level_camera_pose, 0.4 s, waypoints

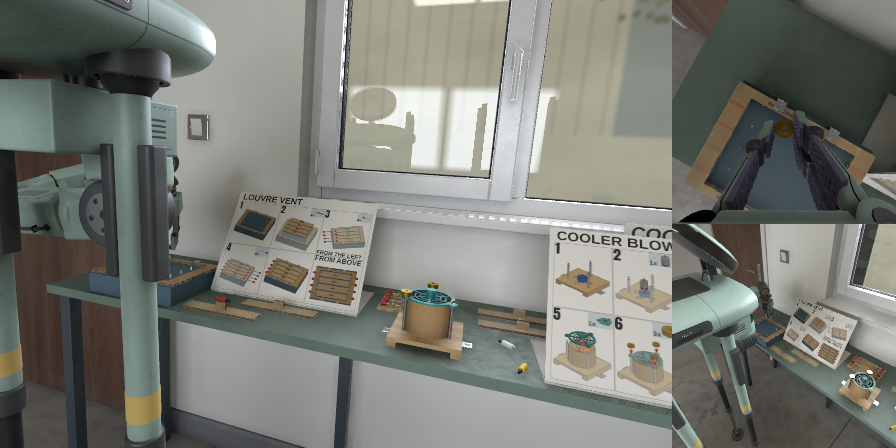R -473 263 1138, -7 95 31, 98 1 17, 22. Base. Camera 1114, 1 16 99, 100 -6 0
R382566535493595531598501517022 B500500500

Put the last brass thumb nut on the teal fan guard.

R415562513505595531599500485013
